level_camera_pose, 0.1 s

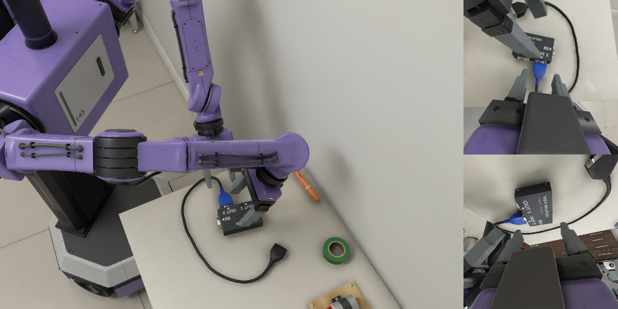R 14 906 486, -48 87 -13, 27 0 -96, 78. L -34 919 566, 17 77 -62, -96 0 -27, 50. Camera 1746, -1 82 57, 100 1 0
R504727371452587487527500404078 L491730391517577438404500473050

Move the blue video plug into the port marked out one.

L492730391518577438404500473050
